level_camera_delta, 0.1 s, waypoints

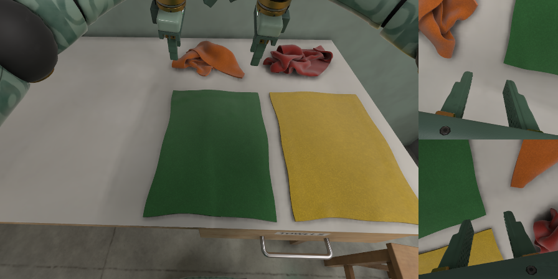R 124 284 486, -6 98 19, 8 -19 98, 40. L -93 280 508, -9 97 23, -7 23 -97, 41. Base. Head 0 54. Camera 1227, 0 81 58, 100 0 0

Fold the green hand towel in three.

R505533492490496496501 L500533486487496494500 B500500500 E500501
